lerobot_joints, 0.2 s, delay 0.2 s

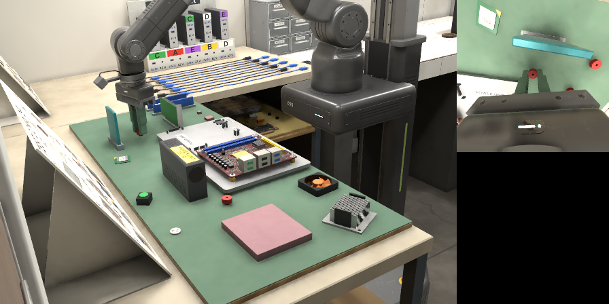R joints 8 56 76 0 48 -22, 612 -141 46, 0 1 -100, 24 -97 -1, 17. Torso joints 483. Base. Camera 966 997 483, -43 -80 -41, -87 50 -6
{"j1.pos": 7.9, "j2.pos": 55.7, "j3.pos": 75.7, "j4.pos": 0.4, "j5.pos": 48.5, "j6.pos": -22.2, "grip.pos": 16, "t1.pos": 482.6, "forward.pos": 0.0, "left.pos": 0.0, "turn_left.pos": 0.0}

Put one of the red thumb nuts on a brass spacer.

{"j1.pos": 1.3, "j2.pos": 50.6, "j3.pos": 82.1, "j4.pos": 0.1, "j5.pos": 47.0, "j6.pos": -41.5, "grip.pos": 0, "t1.pos": 482.5, "forward.pos": 0.0, "left.pos": 0.1, "turn_left.pos": 0.0}
